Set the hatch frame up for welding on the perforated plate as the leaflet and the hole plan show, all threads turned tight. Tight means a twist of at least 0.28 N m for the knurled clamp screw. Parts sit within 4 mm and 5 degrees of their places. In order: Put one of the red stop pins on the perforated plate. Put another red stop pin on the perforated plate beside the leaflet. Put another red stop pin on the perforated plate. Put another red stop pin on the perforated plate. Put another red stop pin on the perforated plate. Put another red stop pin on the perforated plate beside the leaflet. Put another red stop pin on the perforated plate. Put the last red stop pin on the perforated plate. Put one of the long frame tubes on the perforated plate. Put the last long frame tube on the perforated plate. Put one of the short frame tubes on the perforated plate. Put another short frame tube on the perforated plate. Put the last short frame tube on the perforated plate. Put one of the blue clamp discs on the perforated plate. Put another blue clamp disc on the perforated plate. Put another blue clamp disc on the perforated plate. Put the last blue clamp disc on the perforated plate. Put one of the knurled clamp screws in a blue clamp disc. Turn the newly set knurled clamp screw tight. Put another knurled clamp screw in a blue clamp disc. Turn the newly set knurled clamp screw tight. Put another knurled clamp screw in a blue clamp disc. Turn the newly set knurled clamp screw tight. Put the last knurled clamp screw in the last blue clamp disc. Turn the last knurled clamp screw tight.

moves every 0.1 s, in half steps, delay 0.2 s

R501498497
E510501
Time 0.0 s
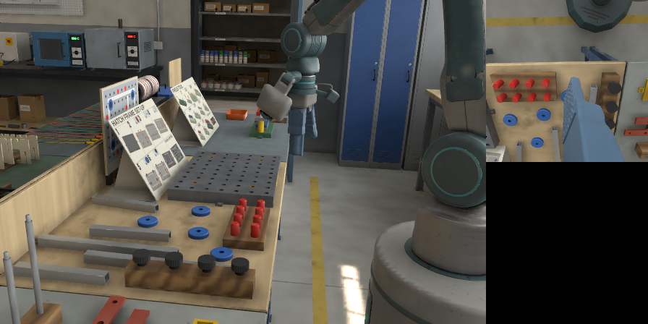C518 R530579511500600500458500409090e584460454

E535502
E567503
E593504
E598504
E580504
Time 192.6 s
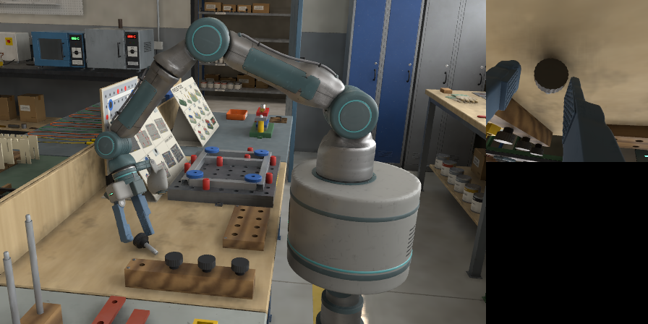C518 R437645527539587469562500578054e476518548

hold
hold
R503496500498500501475
hold
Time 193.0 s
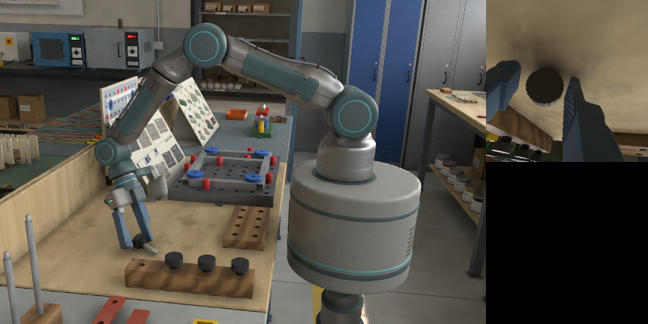C518 R437647526539587469563500578054e475520548

R501496502500500500500
hold
hold
hold
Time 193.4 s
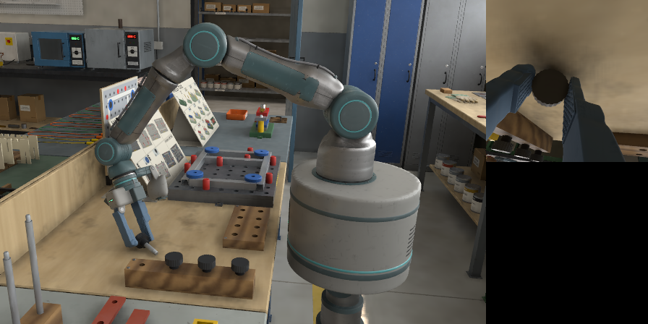C518 R437647526539587468563500578038e475520548

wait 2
R503474500
R503448500
R502420503
R504406505
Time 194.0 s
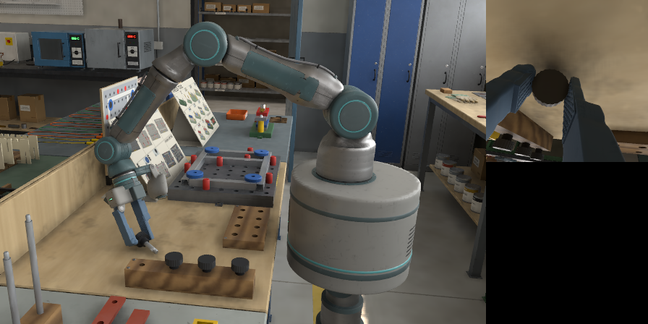C518 R437645526539587468563500578038e476519548

R505396516
R508394529504500499500
R515406557510504500500
R519420585517510499500
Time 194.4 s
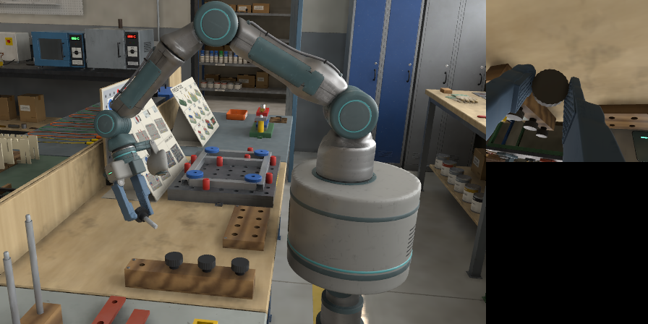C518 R438624529538587469563500578038e484504549

R526448616523514499500
R529472635530514500500
R532492642533516502500
R531498645535516503500
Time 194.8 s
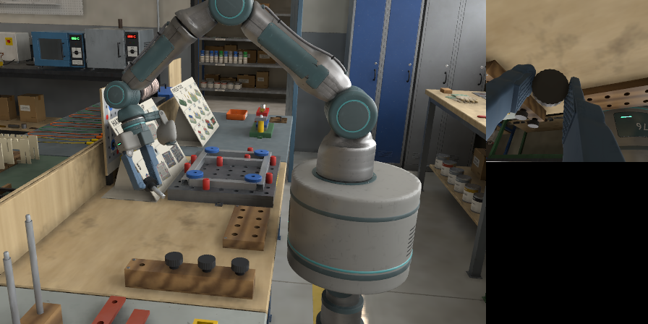C518 R442613550536591479569489571038e492493556

R534498648539518504500
R533498648541520507500
R531498648541522508500
R531500650541522510500
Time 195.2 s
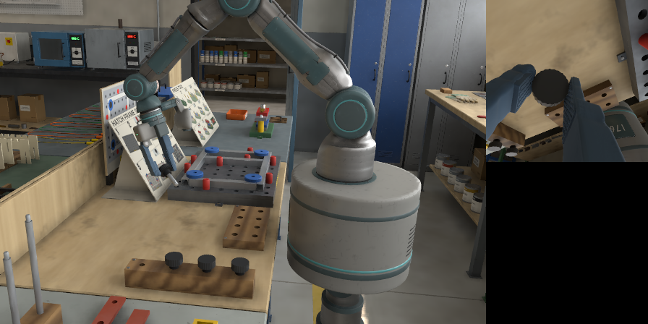C518 R448612579531595497578476557038e498489565

R529500650542522511500
R531498649543522514500
R531498646544522515500
R532496647543522517500
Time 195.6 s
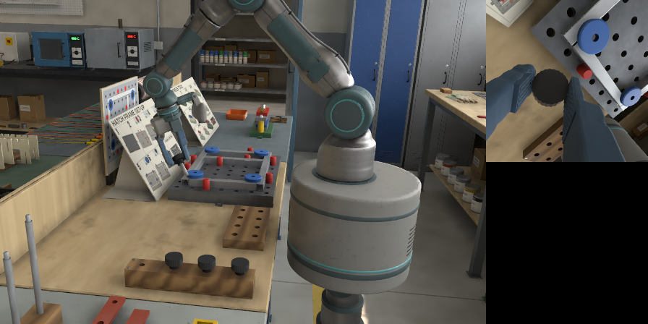C518 R454613608526595519588469536038e503486573

R530496647540520518500
R531496648540520520500
R530498647538520520500
R530496646538518520500
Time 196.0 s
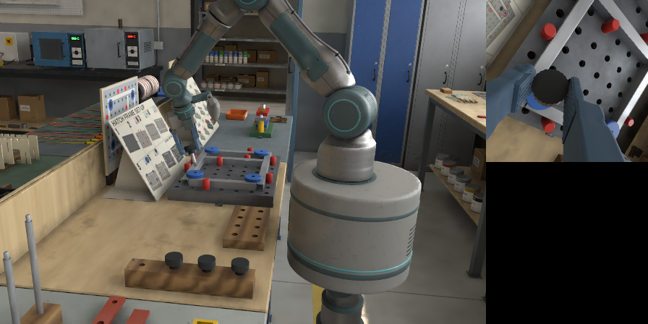C518 R460612638519590540595473514038e507486581

R530496646535516520500
R530496643533516522500
R530496643529514522500
R529498639529512520500
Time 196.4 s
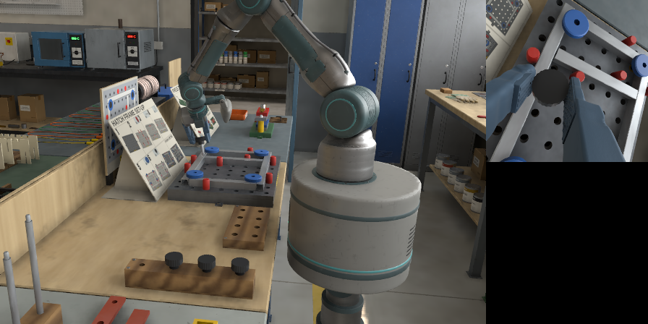C518 R466612667514581558599485497038e509490592

R527500629524510517500
R524506610520508514500
R517510573
R508514537508502503500
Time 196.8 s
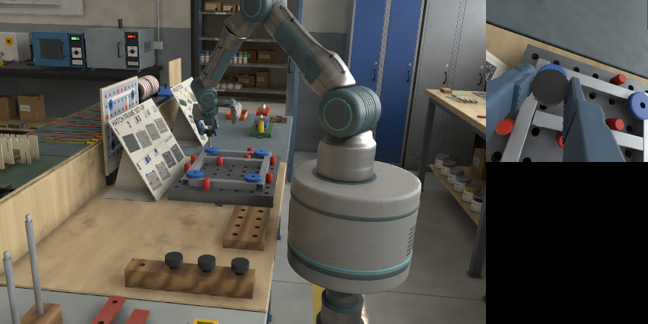C518 R471612693510572568599498488038e512496604

R501510512504500502500
hold
hold
hold
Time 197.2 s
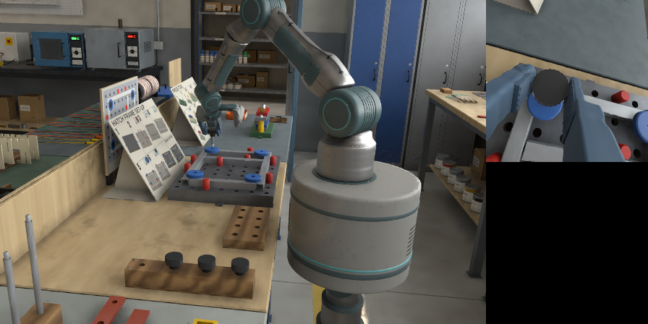C518 R472615699509570571599500487038e512499607

hold
hold
R499496494
hold
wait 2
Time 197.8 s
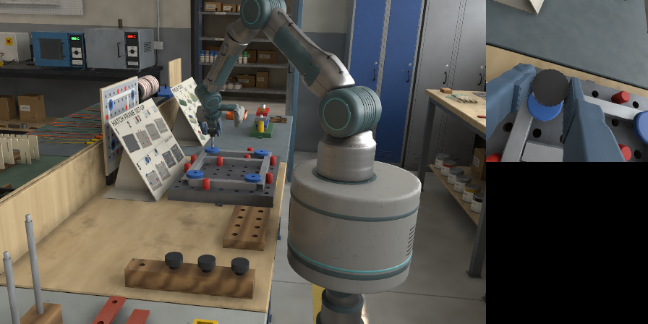C518 R472615698509570571599500487038e512499607

R500496496508500499500
R500492496516500498500
R498494496516500500500
hold
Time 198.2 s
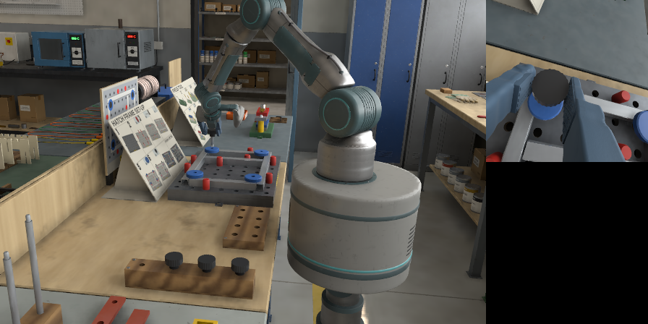C518 R472615698509568573599500487038e510500606

hold
hold
hold
hold
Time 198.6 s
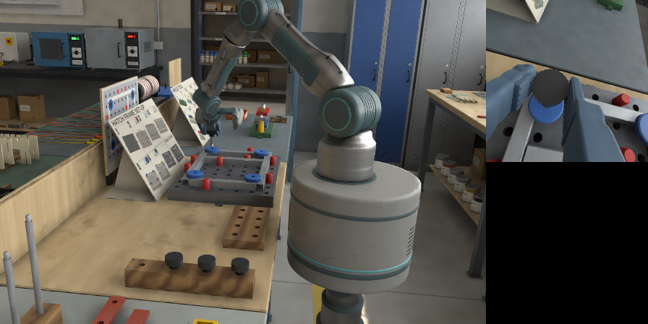C518 R472614698509564576599501487038e510500606

R502498498482500498500
R502500498467502498500
R500498498472500499500
hold
hold
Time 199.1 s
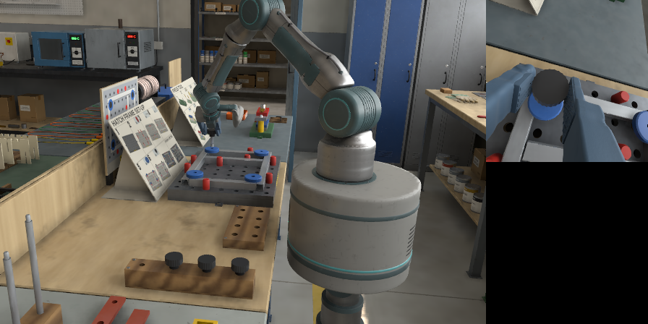C518 R472615698511574567599498486038e512499607

R502496496500500502500
hold
R502496498
R502500498504500500500
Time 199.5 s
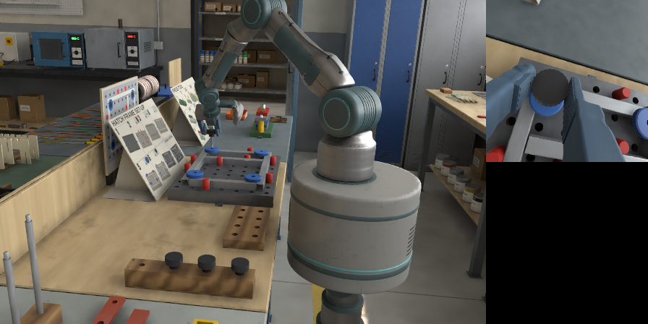C518 R472615698510575565599498487038e512499607

R502506498512500497500
R502512496514500496500
R502514496510500499500
R502512496
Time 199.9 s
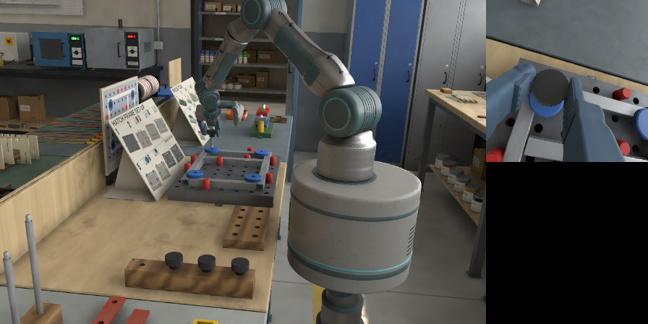C518 R472616698510573567599498487038e512500607

R502508498
hold
hold
hold
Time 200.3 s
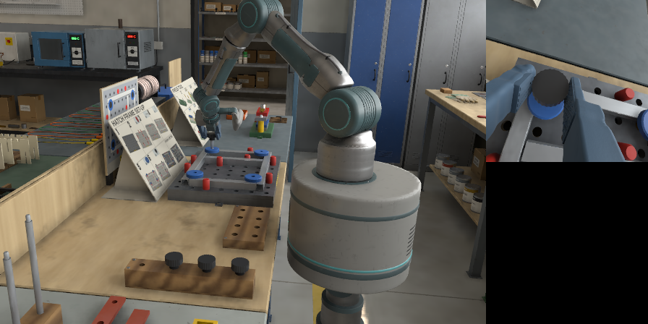C518 R472618698511570570599498487038e510502608

hold
R500504498
R500514498
R500520498
R500518498
R502516496
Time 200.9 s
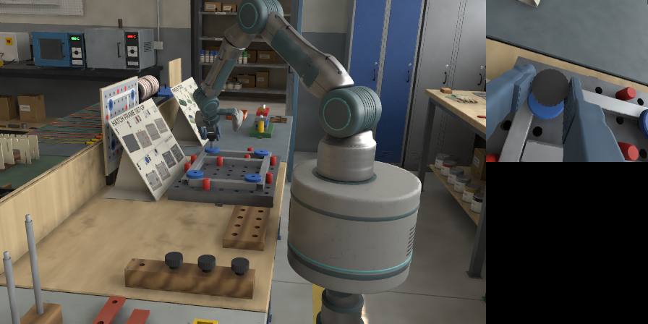C518 R472621698511571570599498487038e509504609

R502514496
R502514498
R500510498
hold
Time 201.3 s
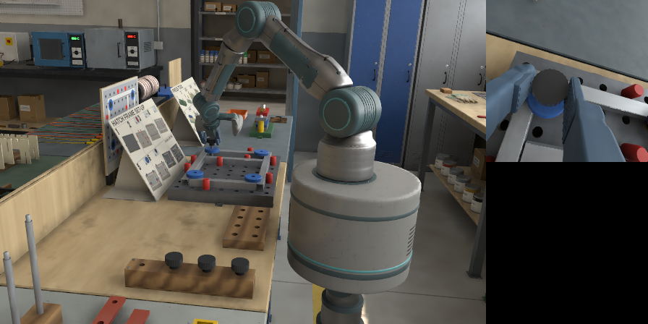C518 R472625698511570570599498487038e508506610

hold
R502502498500500500510
hold
hold
hold
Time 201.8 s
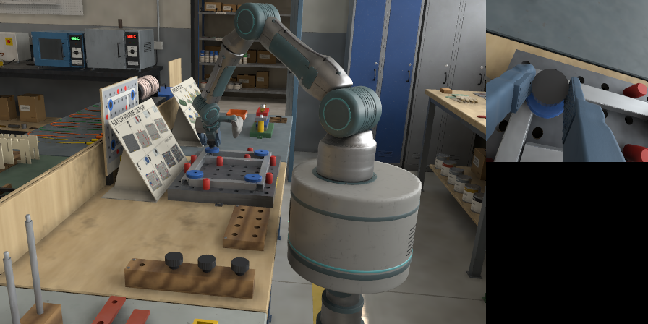C518 R472625698511570570599498487038e508506610

hold
R502496496
R504492496
R504474496
R504452498
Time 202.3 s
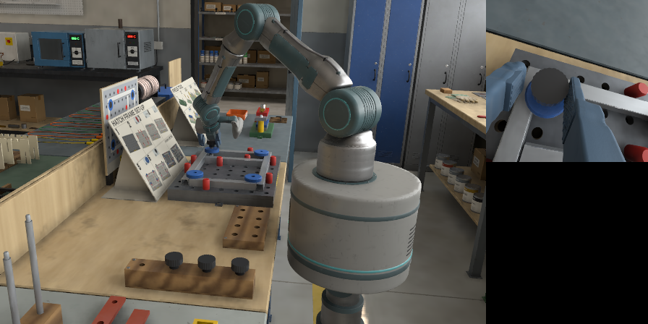C518 R472626698511570570599498487048e508506610

R502434500
R504432502496500498503
R504454504480496498500
R504480504462492498500
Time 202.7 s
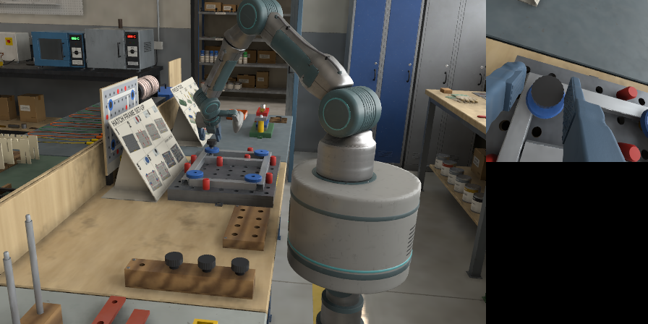C518 R472617698510570570599498487048e511500607

R504498502450488498500
R500502496448486501500
R500502492446484502500
R500504490440482503500
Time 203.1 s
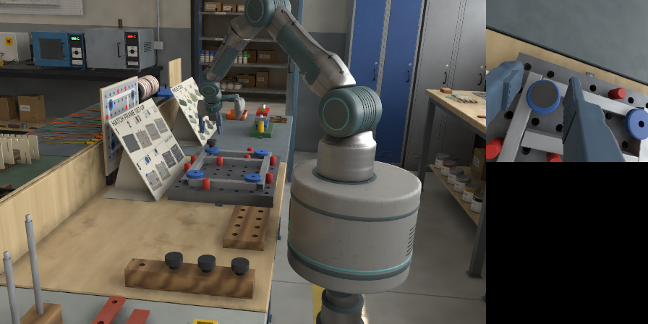C518 R473613699508586550600494494051e517498611

R500506490430480505500
R498510488438482509500
R499518492461488507500
R501518492484494502500
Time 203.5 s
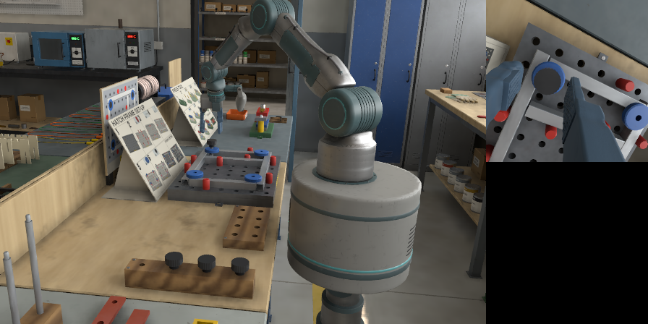C518 R473615698502599512600497508051e520509622

hold
hold
hold
hold
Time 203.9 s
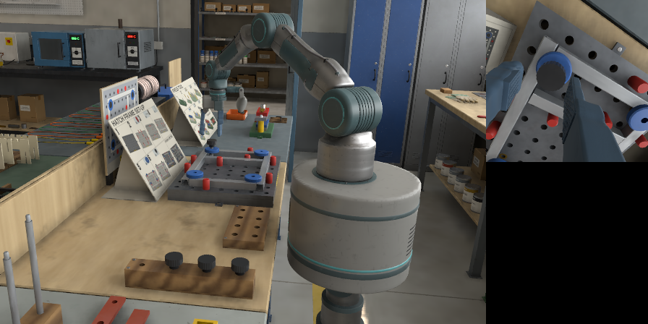C518 R472618697500600500599500512051e520513625

R502518496
R502538496
R500548496
R496538500
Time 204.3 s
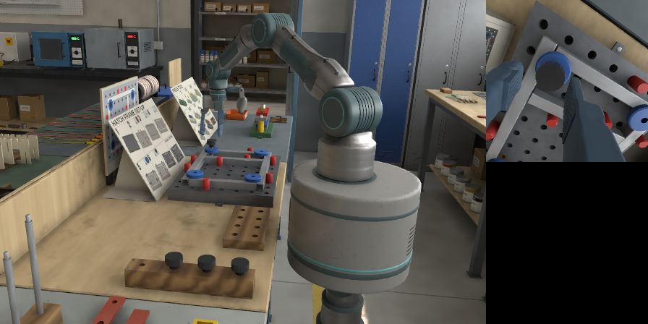C518 R473620697500600500599500512051e519515625

R496522498
hold
hold
R502496496502500502477
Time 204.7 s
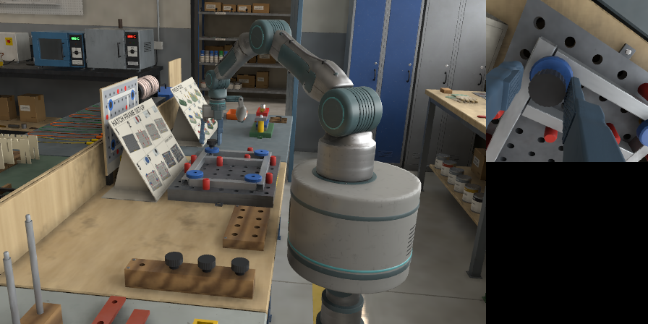C518 R472627697500600500599500512051e518518627

hold
hold
hold
hold
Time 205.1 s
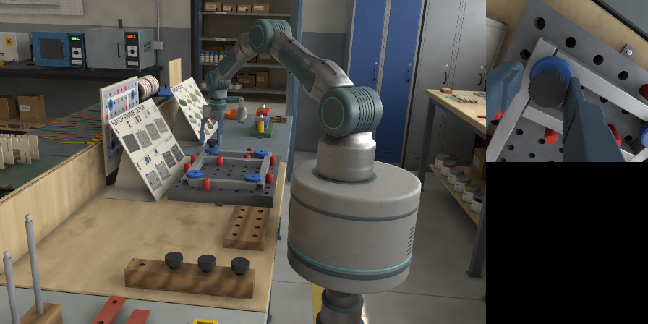C518 R472627697499600500599501512047e518517626

hold
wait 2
R503496492500526498500
R501498488499554496500
R499498482498588496500
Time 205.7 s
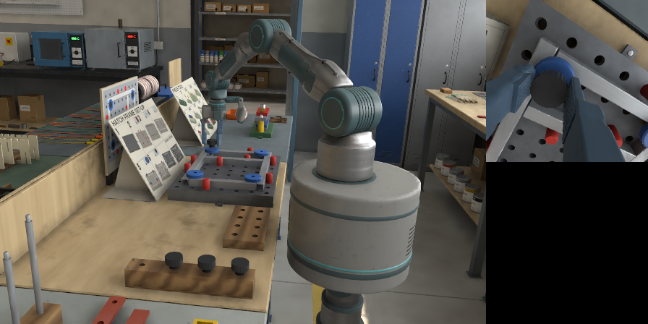C518 R472627697499600500599501512038e518517626

R497498480498612496500
R492498479497626496500
R489498481497628497500
R486498485496628498500
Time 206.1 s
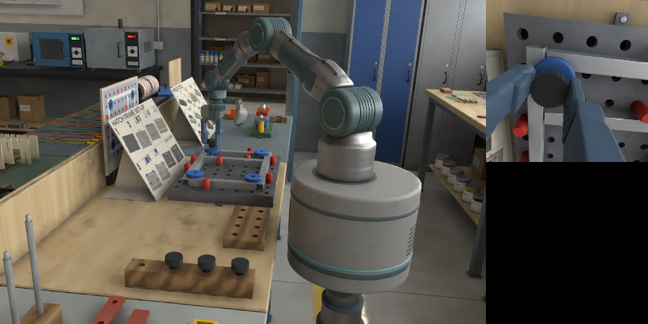C518 R471627694500600500586501449038e518516625

R484498489496628499500
R481498492496628500500
R480498497496628501500
R482498503496628502500
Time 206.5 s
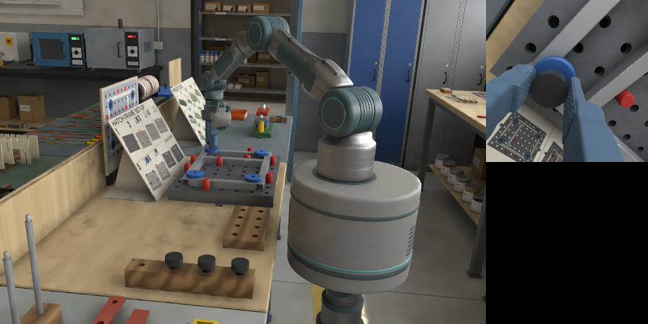C518 R468627692500600500515501401038e516516624

R483498507496628503500
R485498511497628503500
R489498515498628504500
R493498517499628504500
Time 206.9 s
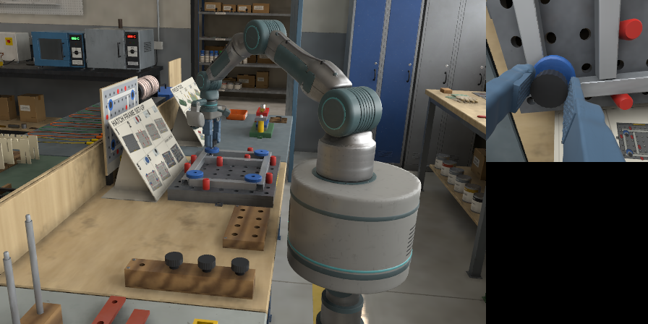C518 R464627693500600500441500419038e514519624

R497498519500628504500
R503498520501628504500
R507498520502628504500
R511498518503630504500
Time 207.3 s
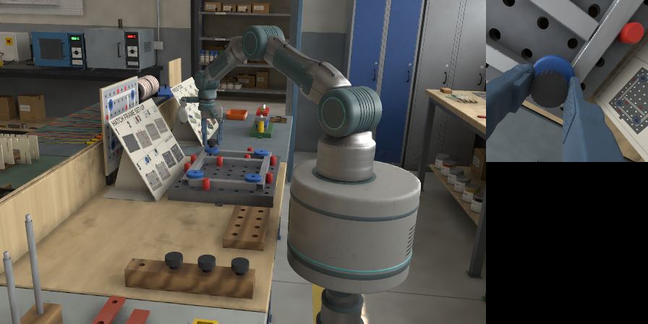C518 R462627697500600500400500505038e513524626

R515498516503630503500
R519498513504628502500
R522498509504628501500
R523498504503628499500
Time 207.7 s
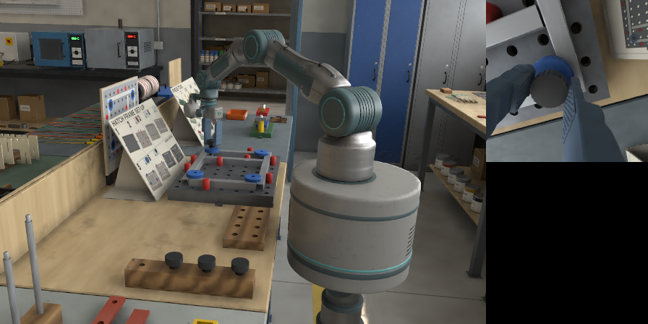C518 R464627700500600500442500582038e515526628

R525498501502624499500
R520498497502602500500
R516498496502576500500
R511498496501542497500
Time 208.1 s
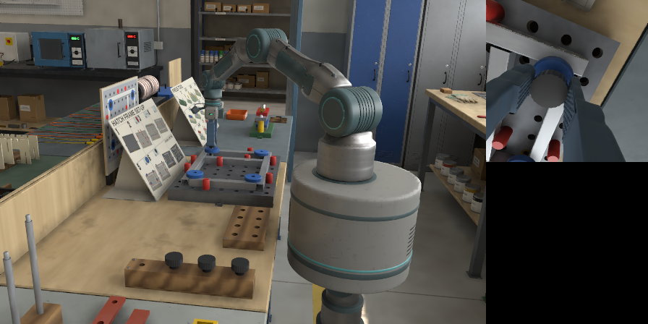C518 R468627701500600500525500597038e517524628

hold
R504498500
hold
hold
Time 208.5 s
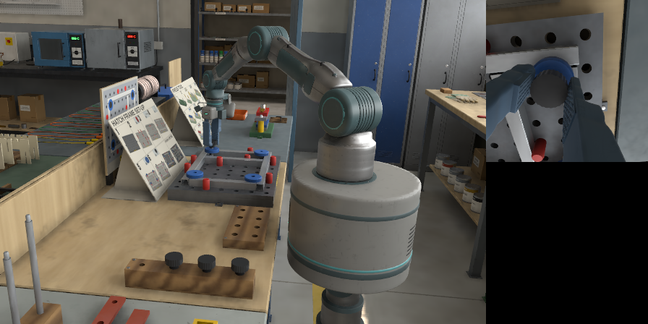C518 R469627701500600500549500587038e517523628

R504498500502500499510
R504498500502500499508
hold
R501496497502498499500
R496496497502486499500
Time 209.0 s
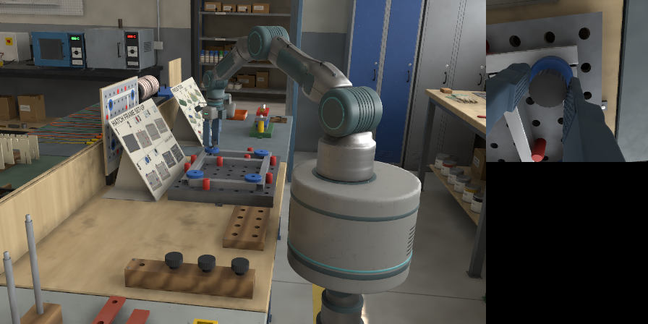C518 R470628701500600501549500587049e517523628

R494494501500462500500
R490496503498430501500
R484496503498400501500
R478496496500380500500
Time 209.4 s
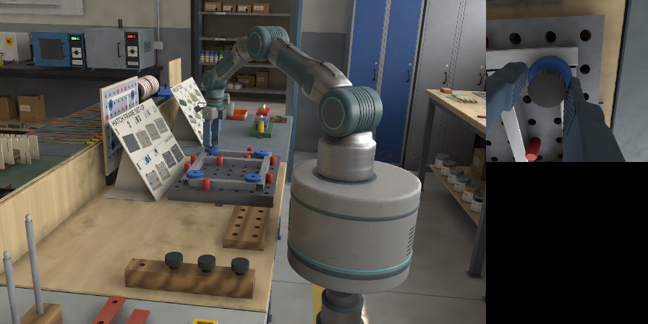C518 R469627702500600501534499594047e517524628

R475496490500372500500
R480496487500372500500
R483498483500372500500
R486498478500372500500
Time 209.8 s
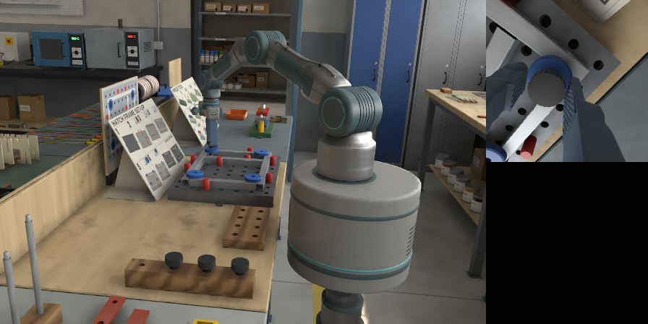C518 R464627701500600500454500589047e514527628

R489496474500372503500
R496494474499372503500
R504494473500372500500
R508498473500372500500
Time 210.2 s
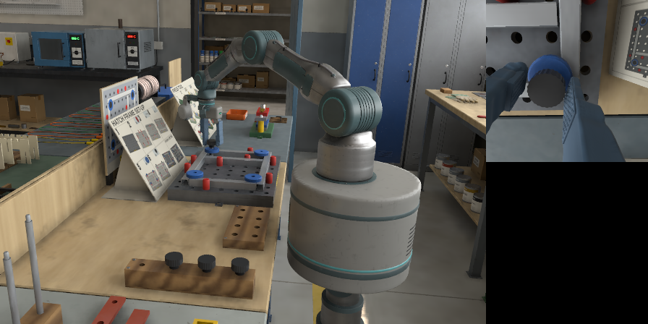C518 R461627698500600500402499521047e513524626

R509498475500372500500
R515496478500372500500
R519496481500372500500
R523496486500372500500
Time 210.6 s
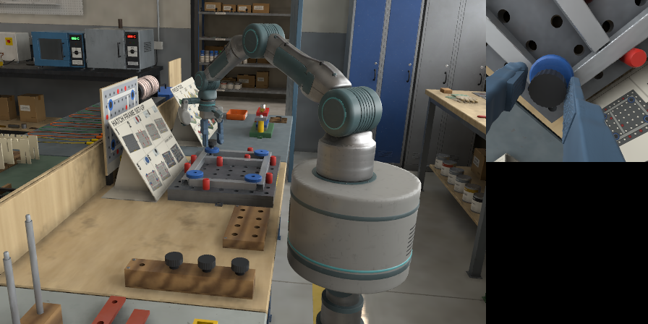C518 R462628694499600500416500446047e513520624

R525498491500372500500
R526496495500372500500
R526496501500372498500
R523496507500372498500
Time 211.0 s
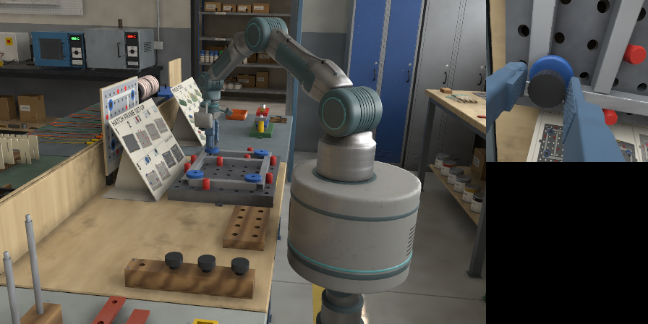C518 R467627691499600500500500400047e516515623

R521496512500372500500
R517498515500372500500
R513498518501372501500
R506498517502384499500
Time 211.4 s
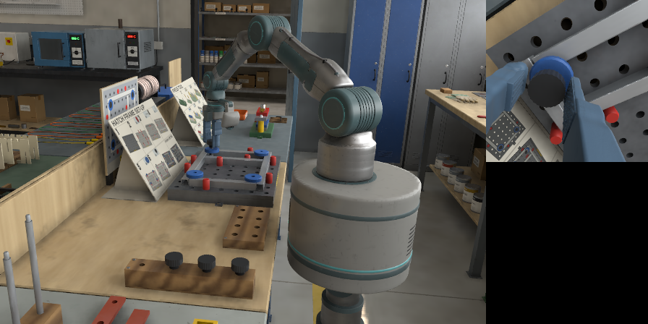C518 R471627693499600500578500437047e518515625

R501496515502408499500
R497496508502440500481
R498496502
R500496498500494500500
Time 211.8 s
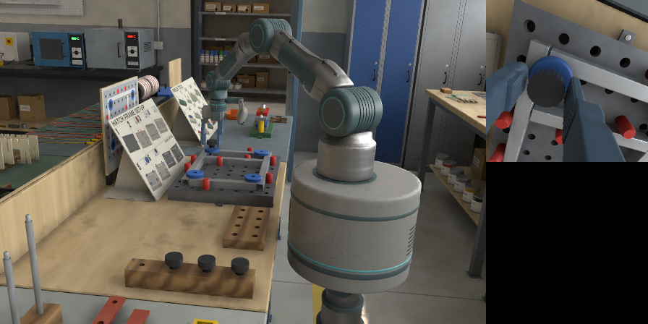C518 R472627697500600500600500506047e518518626

hold
hold
hold
hold
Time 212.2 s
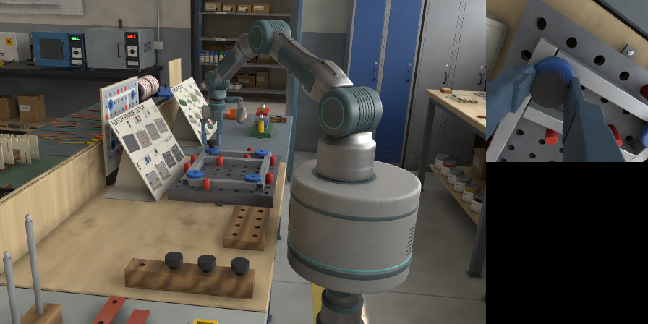C518 R472627697500600500599500512038e518518626

hold
R503496492500524500500
R501496488500554500500
R499496482500588500500
R497496480500612500500
R492496479500626500500
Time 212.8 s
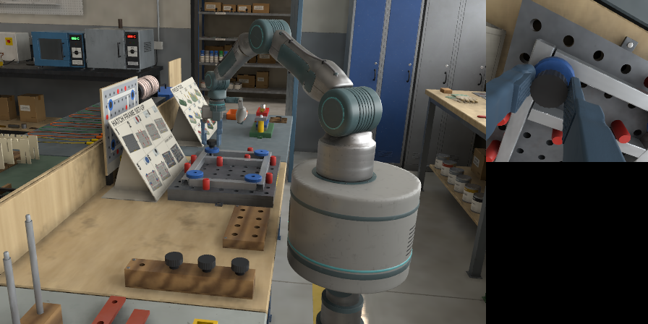C518 R472627696500600500599500488038e518517626

R489496481500628500500
R484496485500628500500
R484496489500628500500
R480496494499628502500
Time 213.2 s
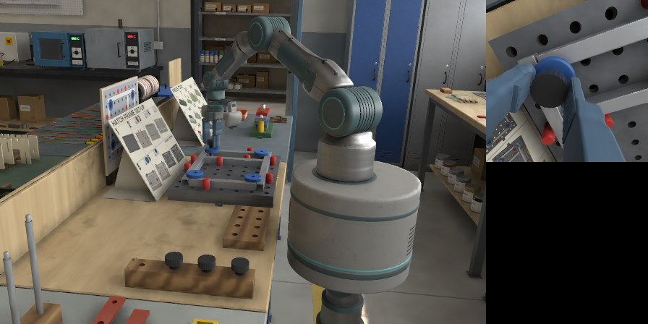C518 R470628693500600501556500417038e517516624

R480496499499628502500
R482496503500628502500
R483496507500628502500
R485496511501628502500
